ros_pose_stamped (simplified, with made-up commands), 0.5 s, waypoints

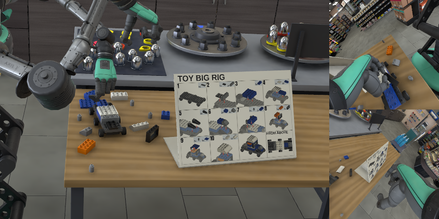R 500 -130 417, 0 0 -100, 96 29 0, 36, tips 15 12 112, 15 82 114, 6 43 74, -10 40 66, -21 39 59. L 389 160 101, -8 -5 -99, -6 100 -5, 0, tips 18 -35 106, 19 -55 108, 6 -44 70, -10 -41 62, -22 -40 56. Base. Camera 344 -1588 969, 14 88 -46, 99 -12 8
right_pose: {position: {x: 0.4997, y: -0.1304, z: 0.4165}, orientation: {x: -0.595, y: -0.804, z: -0.002, w: 0.001}}
right_gripper: {position: 0.0362}
right_thumb: {thumb_x: 0.0155, thumb_y: 0.0115, thumb_z: 0.1122}
right_index: {index_x: 0.0152, index_y: 0.0819, index_z: 0.1135}
right_middle: {middle_x: 0.0060, middle_y: 0.0435, middle_z: 0.0743}
right_ring: {ring_x: -0.0097, ring_y: 0.0402, ring_z: 0.0659}
right_little: {little_x: -0.0212, little_y: 0.0390, little_z: 0.0593}
left_pose: {position: {x: 0.3890, y: 0.1598, z: 0.1009}, orientation: {x: 0.027, y: -0.998, z: 0.026, w: 0.043}}
left_gripper: {position: 0.0000}
left_thumb: {thumb_x: 0.0176, thumb_y: -0.0351, thumb_z: 0.1062}
left_index: {index_x: 0.0188, index_y: -0.0546, index_z: 0.1077}
left_middle: {middle_x: 0.0060, middle_y: -0.0435, middle_z: 0.0696}
left_ring: {ring_x: -0.0097, ring_y: -0.0406, ring_z: 0.0619}
left_little: {little_x: -0.0217, little_y: -0.0400, little_z: 0.0559}
base: {forward: 0.0000, left: 0.0000, turn_left: 0.000}

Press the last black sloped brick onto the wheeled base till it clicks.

right_pose: {position: {x: 0.4999, y: -0.1306, z: 0.4164}, orientation: {x: -0.595, y: -0.804, z: -0.002, w: 0.001}}
right_gripper: {position: 0.0367}
right_thumb: {thumb_x: 0.0154, thumb_y: 0.0115, thumb_z: 0.1122}
right_index: {index_x: 0.0153, index_y: 0.0825, index_z: 0.1132}
right_middle: {middle_x: 0.0061, middle_y: 0.0435, middle_z: 0.0744}
right_ring: {ring_x: -0.0098, ring_y: 0.0406, ring_z: 0.0657}
right_little: {little_x: -0.0208, little_y: 0.0386, little_z: 0.0588}
left_pose: {position: {x: 0.3892, y: 0.1894, z: 0.0863}, orientation: {x: -0.140, y: -0.989, z: 0.038, w: 0.042}}
left_thumb: {thumb_x: 0.0178, thumb_y: -0.0366, thumb_z: 0.1055}
left_index: {index_x: 0.0191, index_y: -0.0535, index_z: 0.1064}
left_middle: {middle_x: 0.0059, middle_y: -0.0435, middle_z: 0.0700}
left_ring: {ring_x: -0.0098, ring_y: -0.0406, ring_z: 0.0618}
left_little: {little_x: -0.0214, little_y: -0.0401, little_z: 0.0559}
base: {forward: 0.0000, left: 0.0001, turn_left: 0.000}
